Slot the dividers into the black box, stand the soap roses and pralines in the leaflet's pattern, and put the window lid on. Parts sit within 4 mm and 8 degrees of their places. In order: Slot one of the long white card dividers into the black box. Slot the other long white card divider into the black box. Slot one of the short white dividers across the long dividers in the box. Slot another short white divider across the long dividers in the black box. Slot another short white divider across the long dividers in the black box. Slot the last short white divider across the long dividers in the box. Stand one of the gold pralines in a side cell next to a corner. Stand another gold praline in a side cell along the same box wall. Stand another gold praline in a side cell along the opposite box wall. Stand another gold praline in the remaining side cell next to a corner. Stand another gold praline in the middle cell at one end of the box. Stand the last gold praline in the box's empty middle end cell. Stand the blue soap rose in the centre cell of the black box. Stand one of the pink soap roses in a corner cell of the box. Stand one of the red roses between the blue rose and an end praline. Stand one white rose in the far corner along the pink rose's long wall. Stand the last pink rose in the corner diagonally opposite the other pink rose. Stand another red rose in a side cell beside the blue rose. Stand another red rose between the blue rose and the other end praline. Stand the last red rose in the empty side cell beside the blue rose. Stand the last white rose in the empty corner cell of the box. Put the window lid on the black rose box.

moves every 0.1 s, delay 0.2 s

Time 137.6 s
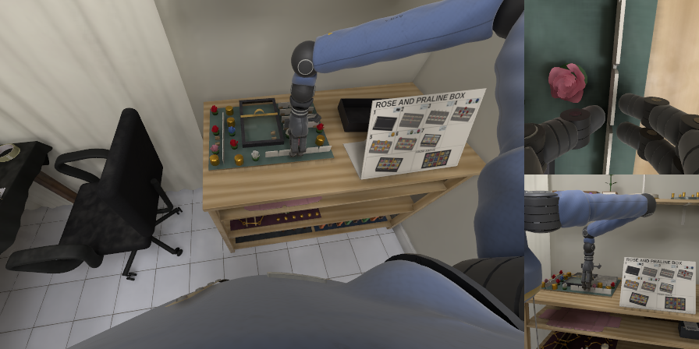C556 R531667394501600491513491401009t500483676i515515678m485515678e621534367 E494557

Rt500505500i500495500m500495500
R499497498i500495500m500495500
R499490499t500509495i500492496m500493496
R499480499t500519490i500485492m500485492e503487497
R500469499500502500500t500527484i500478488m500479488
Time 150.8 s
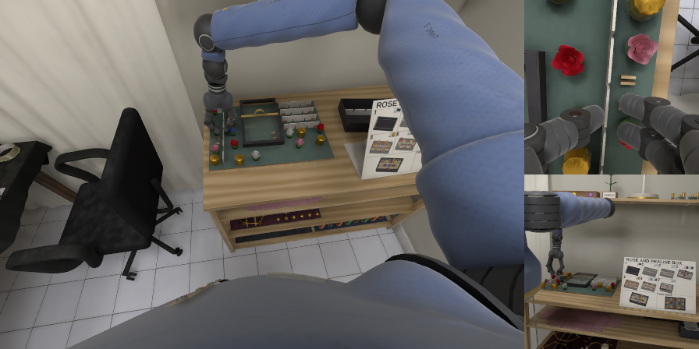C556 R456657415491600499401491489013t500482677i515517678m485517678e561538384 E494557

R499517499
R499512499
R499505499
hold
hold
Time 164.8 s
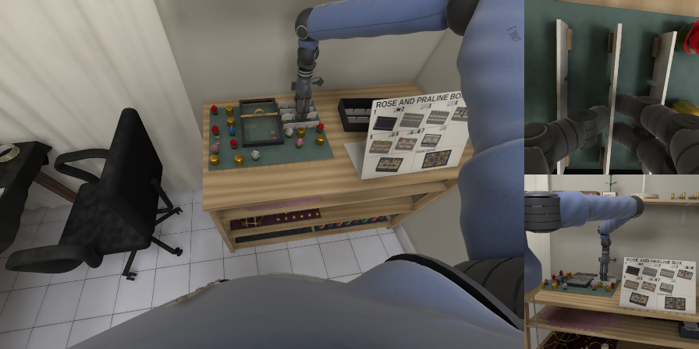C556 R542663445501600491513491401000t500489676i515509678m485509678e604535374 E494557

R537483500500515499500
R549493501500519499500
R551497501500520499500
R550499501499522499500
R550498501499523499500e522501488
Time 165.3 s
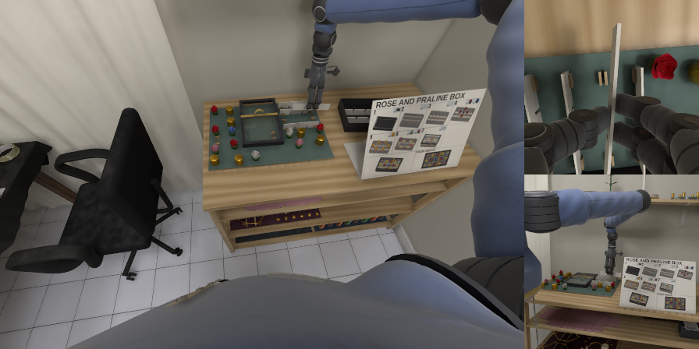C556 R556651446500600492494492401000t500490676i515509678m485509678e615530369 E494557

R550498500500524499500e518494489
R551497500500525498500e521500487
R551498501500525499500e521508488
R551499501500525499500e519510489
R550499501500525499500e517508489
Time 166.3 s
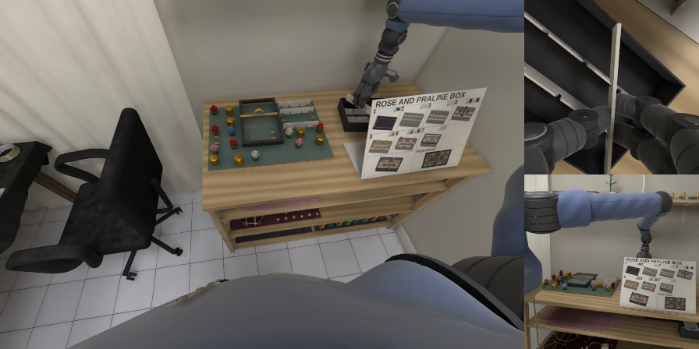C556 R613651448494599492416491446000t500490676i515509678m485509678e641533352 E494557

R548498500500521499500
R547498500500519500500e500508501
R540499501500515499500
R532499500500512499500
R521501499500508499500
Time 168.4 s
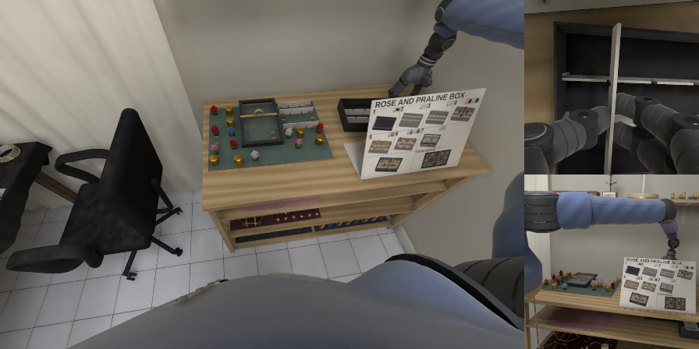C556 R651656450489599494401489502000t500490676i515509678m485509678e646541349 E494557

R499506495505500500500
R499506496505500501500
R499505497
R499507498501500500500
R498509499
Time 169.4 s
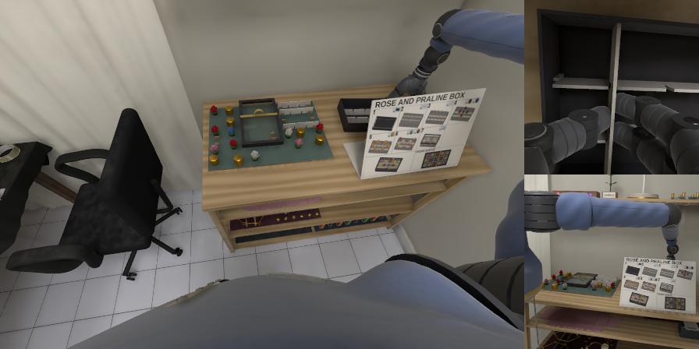C556 R651666449489599500401489501000t500490676i515509678m485509678e651546344 E494557

R499503499
hold
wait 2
R499498498t500514494i500488495m500489496
R499497498t500499500i500499500m500499500
Rt500498500i500501500m500501500
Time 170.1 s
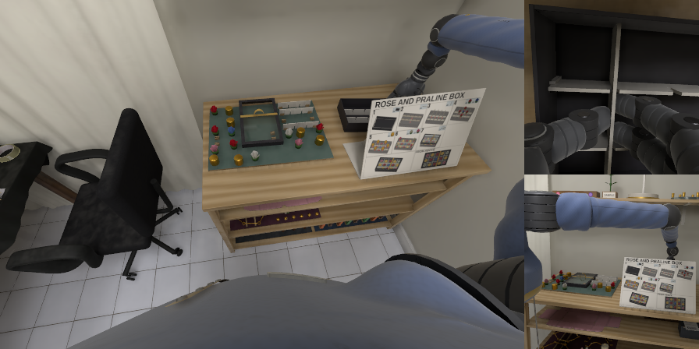C556 R651669449489599500401489501000t500490676i515509678m485509678e651548344 E494557

Rt500498500i500503500m500503500
Rt500498499i500504499m500504499
R499496499t500495500i500507500m500507500
R499489499t500494500i500506500
R499480499i500504500m500504500
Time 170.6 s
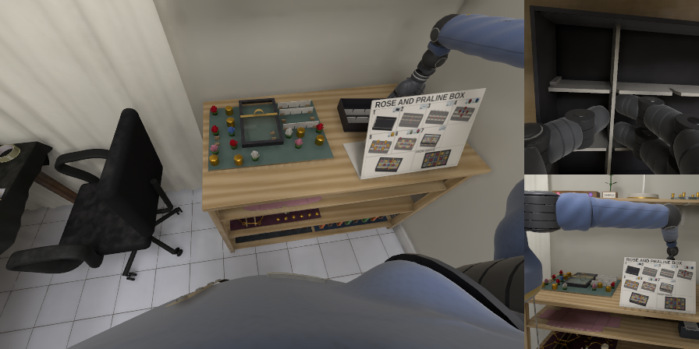C556 R651669449489599500401489501004t500486676i515512678m485512678e651548344 E494557

R496469499500502500500t500499500e499488502
R490465499500504500500e498485501
R473474503500508500500e495491505
R455488506499513500500
R447497508499515499500
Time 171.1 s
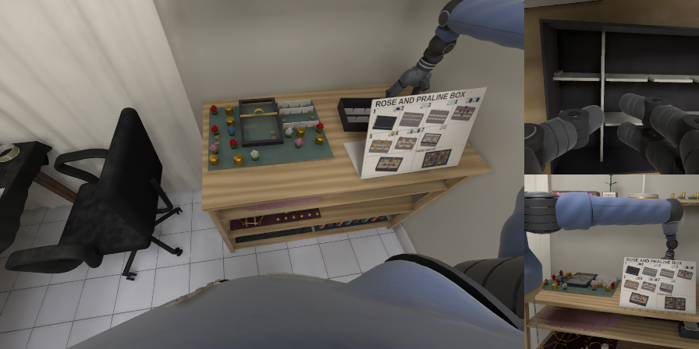C556 R648655450489599501401489506013t500481676i515517678m485517678e653541342 E494557

R447501507500516499500
R449498507500517500500
R450497506500518501500e486506513
R449497507500518501500e484505515
R452498506500517500500e481507516
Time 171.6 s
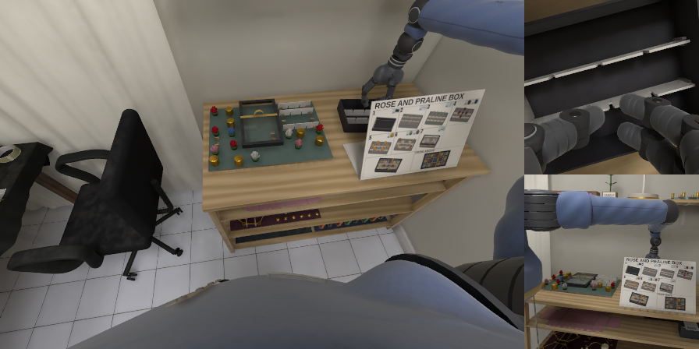C556 R621656454491600503407490536013t500482676i515517678m485517678e649543346 E494557

R454498506500517500500e481505516
R454499506500517500500e479501517
R454498506500518500500e477496518
R454498506500518500500e476500518
R454497506500517500500
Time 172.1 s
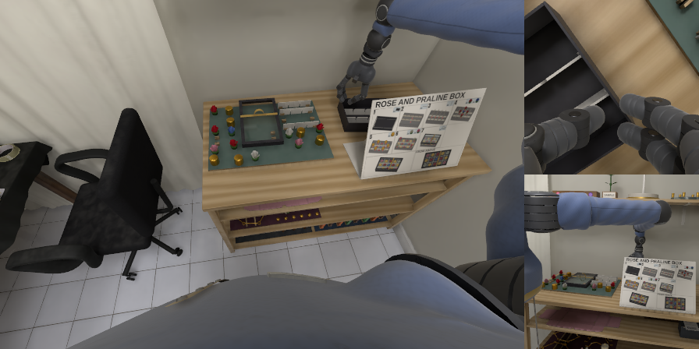C556 R595655459493600506424491564013t500482676i515517678m485517678e640543354 E494557

R454499506500517500500
R453498507500517500500e470500519
R452499506500517500500e466494520
R449497507500517500500e464499520
R448497507500517500500e461504520
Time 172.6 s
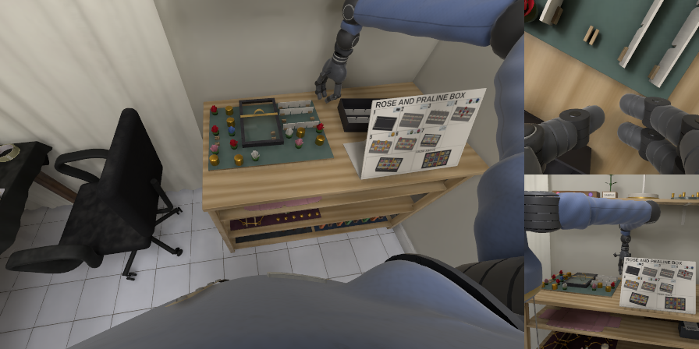C556 R570655463496600507450491586013t500482676i515517678m485517678e626542363 E494557

R449499506500517500500e459497519
R451498507501516500500e458498518
R456498506501512500500e462503515
R464500504500509500500
R476500503500506500500
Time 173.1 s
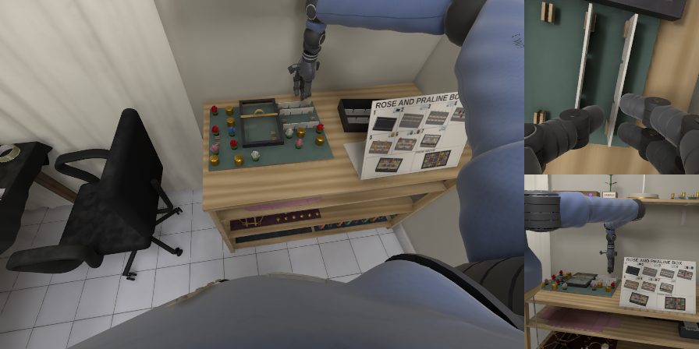C556 R543655468498600508479492597013t500482676i515517678m485517678e606541374 E494557

R485501501500503500500
R494501499
R497499499501501500500
hold
hold
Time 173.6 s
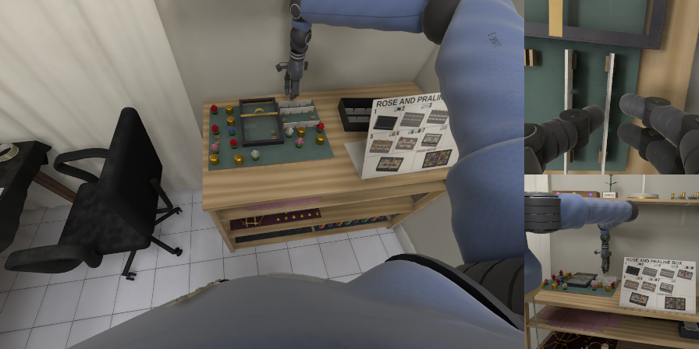C556 R534655469499600508487492599013t500482676i515517678m485517678e596541377 E494557

R505503500
R510509500
R512516500
R511519500
R507517500
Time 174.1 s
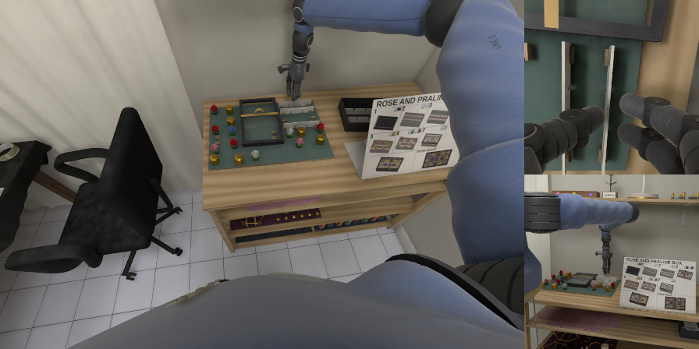C556 R536658470499600509488491599013t500482676i515517678m485517678e597542377 E494557

R502512500
R499506499
hold
R499498498
hold
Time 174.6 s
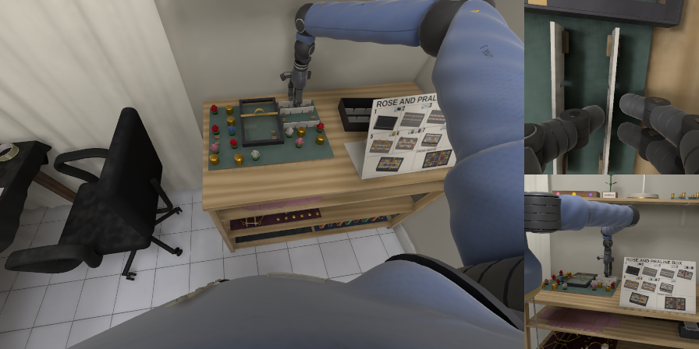C556 R539666470499600508488491599013t500482676i515517678m485517678e598548377 E494557

hold
hold
R499499499t500504500i500495500m500496500
hold
R499499499m500496500
Rt500504500i500495500m500496500
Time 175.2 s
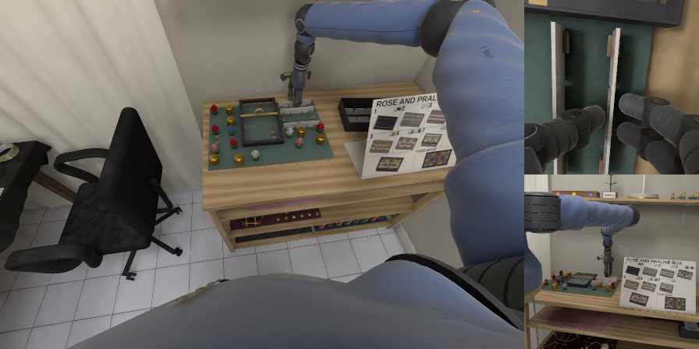C556 R539666470499600509488491599010t500483676i515515678m485516678e598548377 E494557

Rt500504500i500495500m500496500
R500497499i500495500m500496500
R500489499t500499500i500500499m500496500
R499479499t500505498i500496498m500497499e498490501
R499468499t500516492i500488494m500490495e499482500
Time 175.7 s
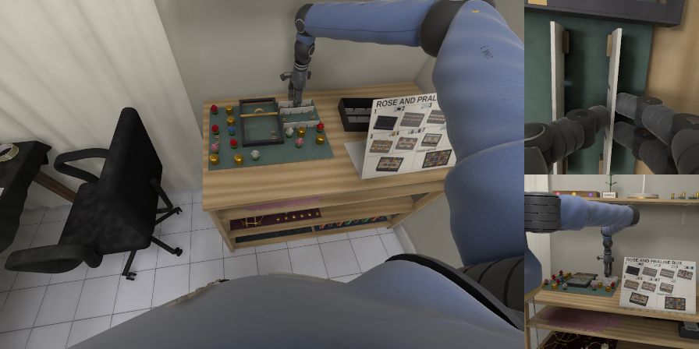C556 R539665470499600509488491599001t500487677i515510679m485510678e598548377 E494557

R503463498500498500500t500525487i500481491m500483491e500474499
R521471494499492500500t500527485i500478490m500481490e513475494
R539484491499486500500i500479490e526483489
R547496489499483501500t500525486e533494486
R545498490499483501500e532496485
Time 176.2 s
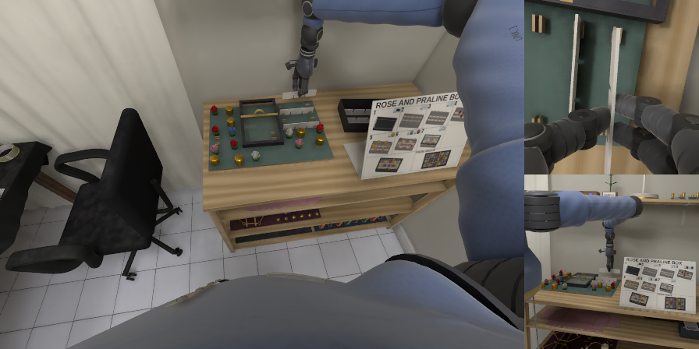C556 R546652469498600508479491597000t500490675i515509677m485509677e603537375 E494557

R541498490500483501500e528501487
R538498491500482500500e526503487
R538499491499483500500
R537498491499483501500
R537498491499483501500
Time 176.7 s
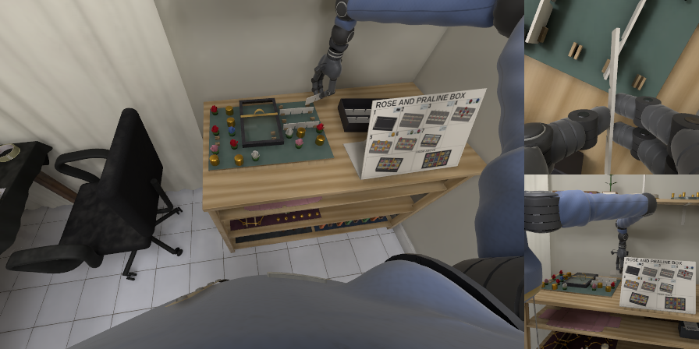C556 R569651464494600507448491585000t500490675i515508677m485509677e621533366 E494557

R537498491499483500500
R535498492499483500500e511496492
R535498492499483500500e510494492
R536498492499483500500
R536498492499483500500
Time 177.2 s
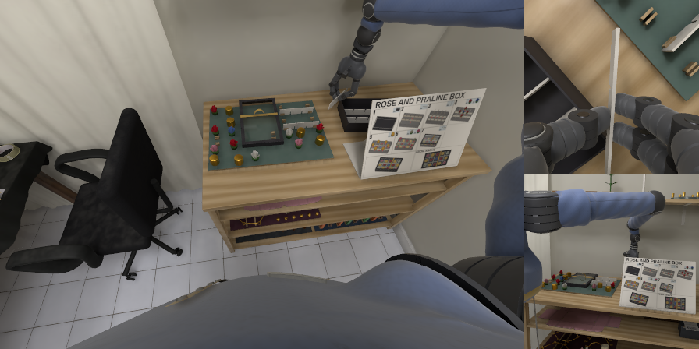C556 R589651459491600503424491564000t500490675i515508677m485509677e631531359 E494557

R536498491499483500500
R537498491500483500500
R538498491500483500500
R540498491499483500500
R541497491499483500500
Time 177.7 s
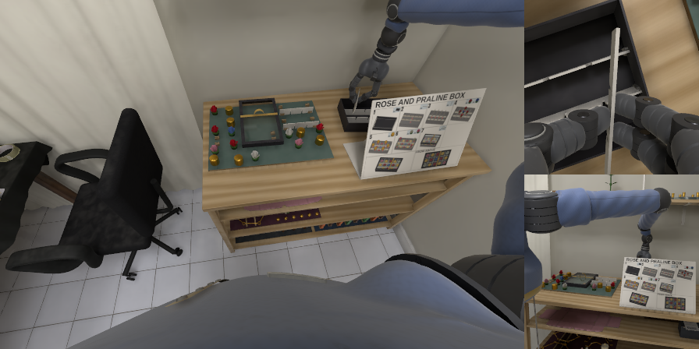C556 R610652455490599499407491536000t500490675i515508677m485509677e638529354 E494557

R541498490499483499500e506511497
R539499490499485499500
R534501491499488499500
R522501495500492499500
R512501496500496499500
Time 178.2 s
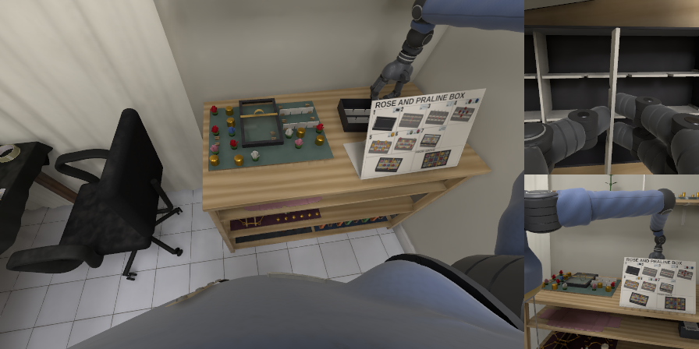C556 R632652450491599494401491506000t500490675i515508677m485509677e643530350 E494557

R505500497
hold
hold
hold
R499500499500501501500
R499502498500502501500
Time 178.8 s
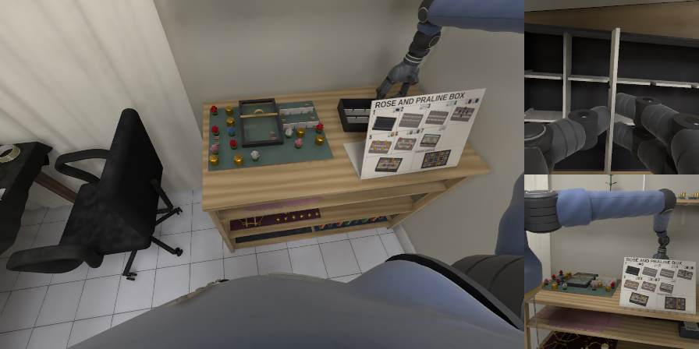C556 R637653449492599494400492500000t500490675i515508677m485509677e644531349 E494557

R499503498500502501500
R499503498
R499503500
R499503501
R499503501
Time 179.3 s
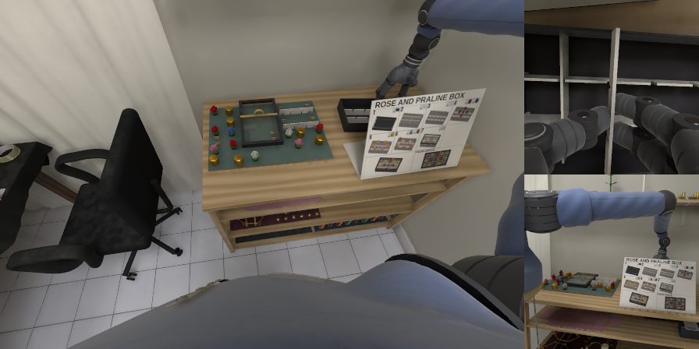C556 R637655449490599494401490502000t500490675i515508677m485509677e644532349 E494557

R499504499501500500500
R499506497503500500500
R499507496505500500500
R499506497505500500500e512514491
R499504498e505515497
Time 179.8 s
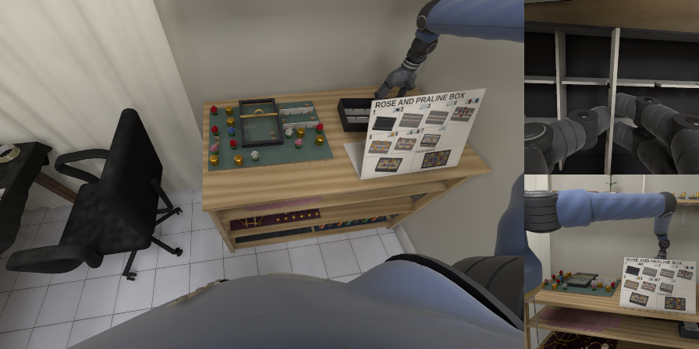C556 R637659449490599496401490502000t500490675i515508677m485509677e645534348 E494557

R500507498
R498509499501500500500
R498509499
R499509498
R499508498
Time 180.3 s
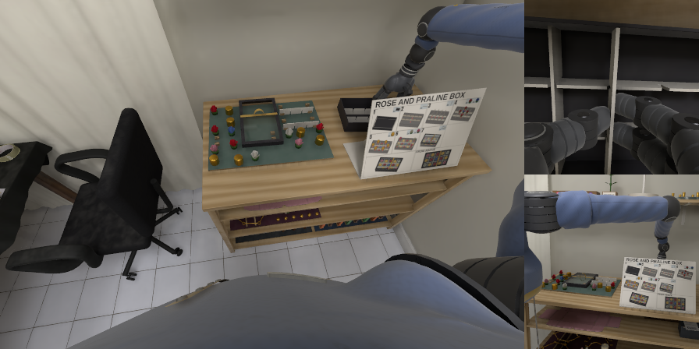C556 R637664449490600500400490502000t500490675i515508677m485509677e650538345 E494557

R499507499
R499505499
R499503499
hold
R500500498
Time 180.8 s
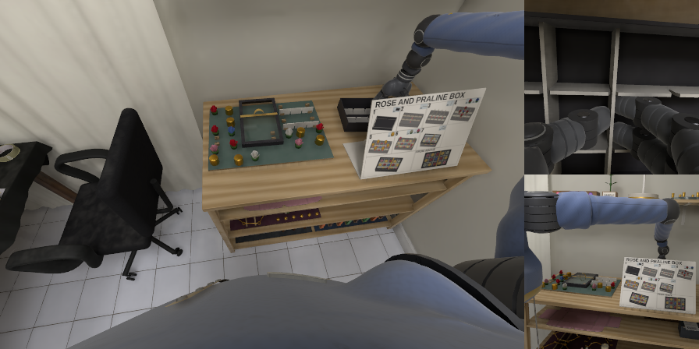C556 R637668449490600500401490502000t500490675i515509677m485509677e649541346 E494557

hold
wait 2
R499499499t500518491i500485494m500486494
Rt500505498i500496499m500496499
Rt500499500i500501500m500501500
Rt500498500i500502500m500502500
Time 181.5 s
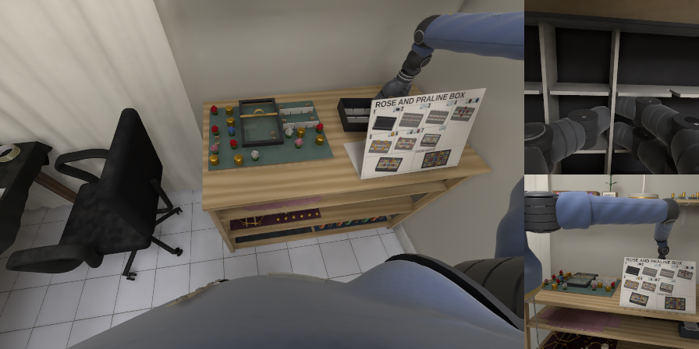C556 R637668449490599500401490502000t500489675i515509678m485509677e649541346 E494557

Rt500497500i500503500m500503500
R499497498t500496500i500504500m500504500
R499489498
R499478499i500503500
R495468499500502500500i500503500m500502500
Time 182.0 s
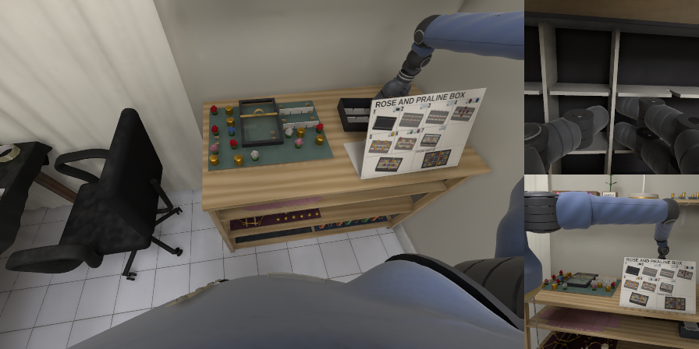C556 R637668449490600500401490502005t500485676i515513678m485513677e649541346 E494557

R488464499500505500500t500499500m500502500
R471475500499510500500i500502500e494493505
R454489502499516500500t500498500m500502500e488498511
R448497503499518499500t500499501
R450498503500518500500m500501501
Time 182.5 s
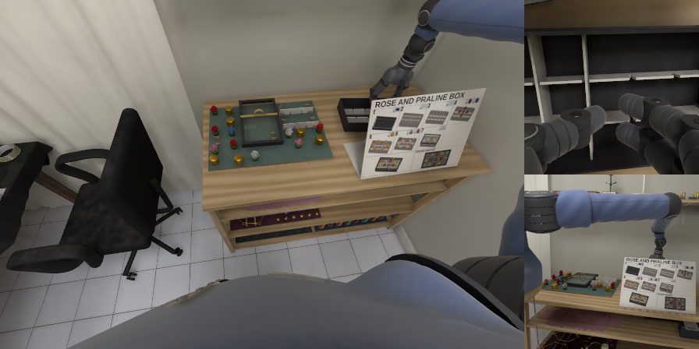C556 R628655450490599502401490513010t500483676i515516678m485516677e651535344 E494557

R453498502500518500500
R456499501500518500500
R456498501500518500500e487506512
R457498501500518500500e484505514
R457498502500518500500e485506513
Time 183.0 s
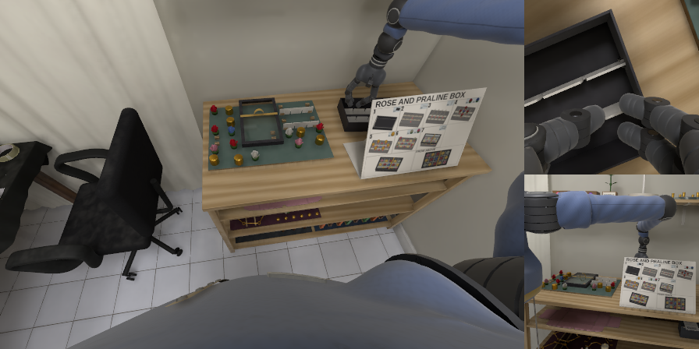C556 R602654452492600504412491547012t500482677i515517678m485517678e645537349 E494557

R458499502500518501500e483508514
R458498502500518501500e481508515
R457498501500519500500e479508516
R457498502501519500500e479507515
R456499502500518500500e477507516
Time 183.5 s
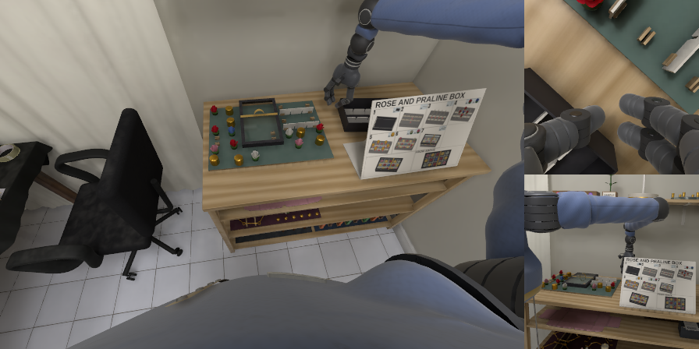C556 R579655453494600506434491575012t500482677i515517678m485517678e637539356 E494557

R456498501500518500500e474508517
R453498502500518500500e471505518
R452499502500518500500e464495520
R451497503500517500500e461493520
R455498502500515500500
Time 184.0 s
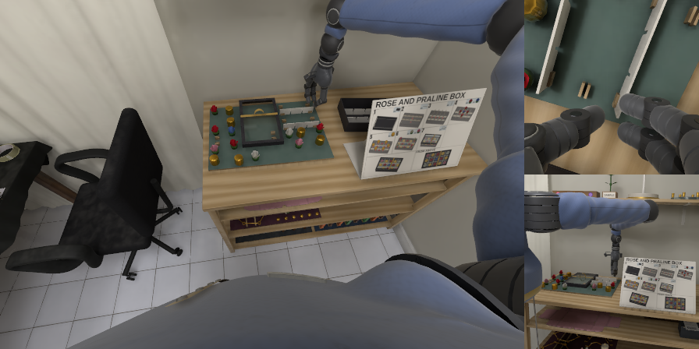C556 R555655455497600508464491593012t500482677i515517678m485517678e624541365 E494557

R463500501500512500500
R474501501501508500500
R484502500500505500500
R491500499500502500500
hold
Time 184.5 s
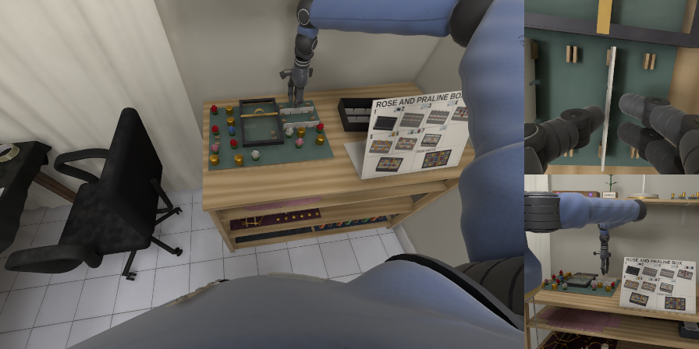C556 R536655457499600508486492599012t500482677i515517678m485517678e608540373 E494557

hold
hold
R505503499
R510509500
R513516501
R511520501e502511500
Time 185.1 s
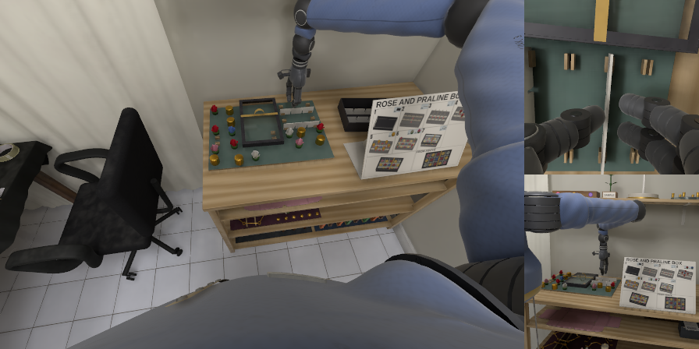C556 R535656457499600508487492599012t500482677i515517678m485517678e607542373 E494557

R507518500
R501512499
R499506498
hold
hold
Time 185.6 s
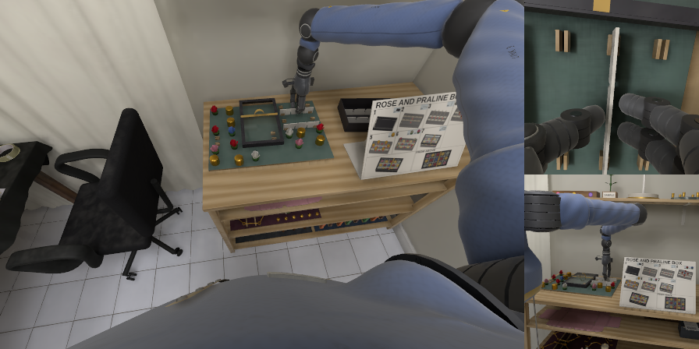C556 R540666458499600508487492599012t500482677i515517678m485517678e608546373 E494557

hold
R499500499t500506500i500495500m500494500
hold
Rt500506500i500495500m500494500
Rt500506500i500495500m500494500
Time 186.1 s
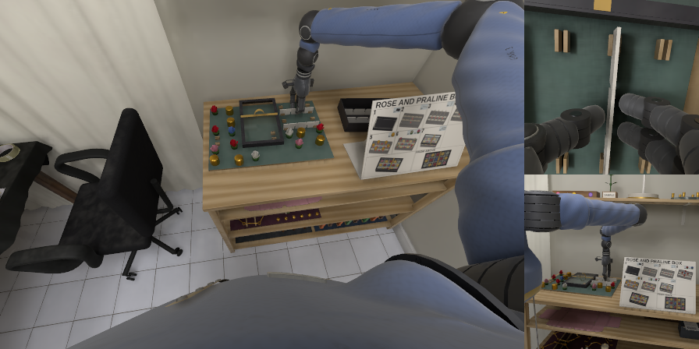C556 R540667458499600508487492599011t500483677i515516678m485516679e609547373 E494557

Rt500502500i500495500m500495500
R499497499t500502499i500499500m500498499
R499490499t500512494i500492496m500491495
R499480499t500523488i500485492m500484492
R500467499500499500500t500529483i500479489m500478489
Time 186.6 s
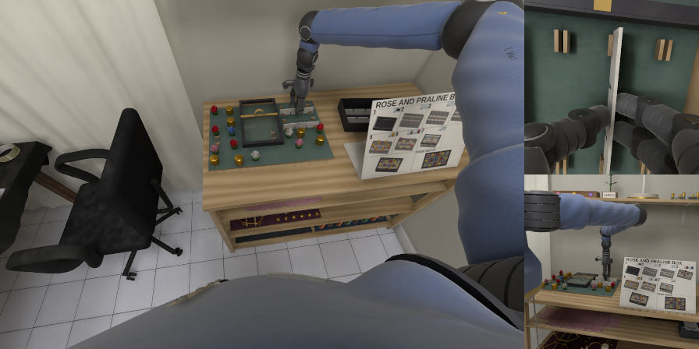C556 R540667458499600508487492599000t500488678i515511679m485510679e609547373 E494557

R504461499500496500500t500527484e504473497
R523470497500489500500e513468492
R544486494499481501500e528481485
R555496494499476501500e535491481
R556498494499474501500e533495481
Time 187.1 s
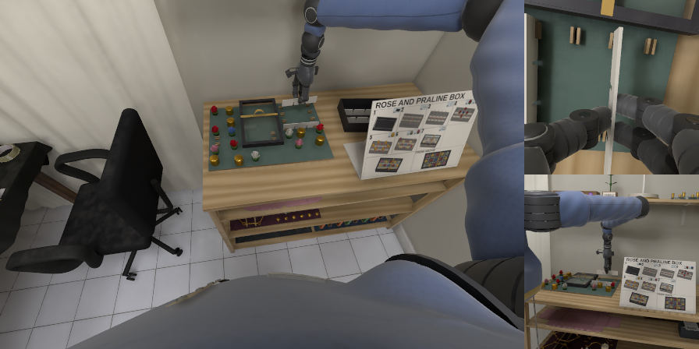C556 R545652457498600509479491597000t500490676i515510677m485509678e613535370 E494557

R554498494499472501500e531503482
R554498494499471501500e526502484
R554498494499470501500
R553498494499469501500
R554498494499470500500
